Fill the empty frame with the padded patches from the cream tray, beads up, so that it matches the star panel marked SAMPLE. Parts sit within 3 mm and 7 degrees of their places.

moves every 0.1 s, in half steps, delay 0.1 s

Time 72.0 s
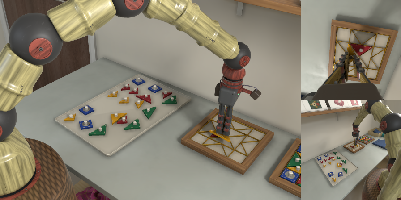C534 R566685488499600500543500590011e485558450

R503498501
hold
hold
hold
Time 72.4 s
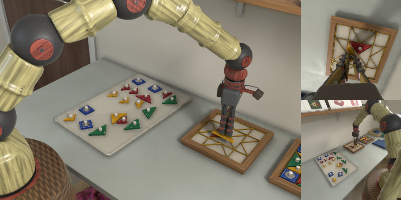C534 R567685488500600500542500591011e486558450

hold
hold
R496496501
hold
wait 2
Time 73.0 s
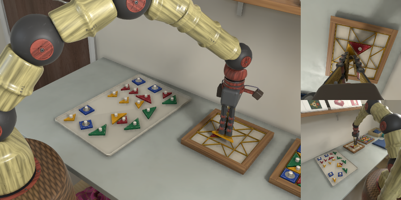C534 R567685488500600500542500591011e485558451

R497510499500496500500
R499524498500494500500
R499530498
R499522498
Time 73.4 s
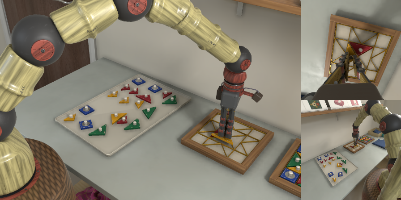C534 R567690488499600500540500592011e487561451

R497512499
R497506499
hold
hold
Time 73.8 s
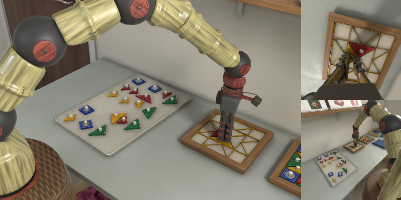C534 R567692488500600500540500592011e487562451

R497498499500500500513
hold
hold
hold
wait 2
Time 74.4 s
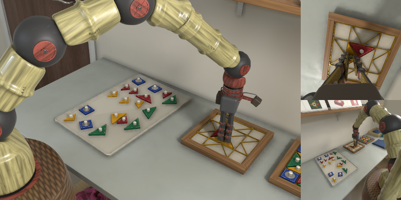C534 R567692488500600500540500592021e487562451

hold
hold
R500494500
R500480500
R494464502
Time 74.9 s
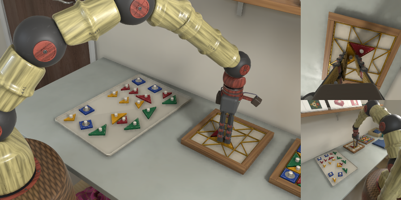C534 R567691488499600500540500592024e487562451

R474456508500508500500
R447460518500518500500
R420470528500532500500
R404474536500546500500
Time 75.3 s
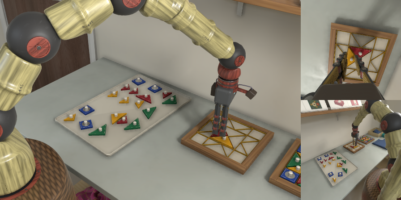C534 R558684492500600500551500586024e480553452

R389482542500560500500
R382484546500570500500
R375488546501576502500
R375490546501578502500
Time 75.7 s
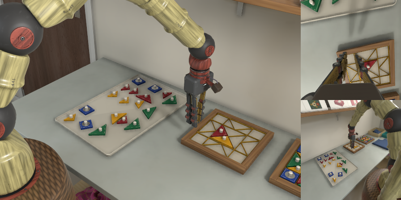C534 R535681501501600500584499554024e466543455

R376494545499578503500
R378498547501576502500
R378500547502576503500
R376502545502576503500
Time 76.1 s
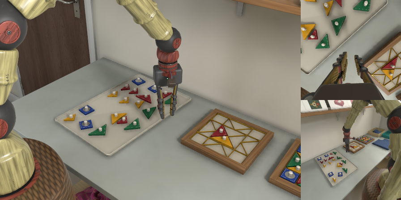C534 R510681511501600500600499503024e453538459

R378506544501578502500
R381510544501578502500
R384514542502576503500
R390516541502574503500
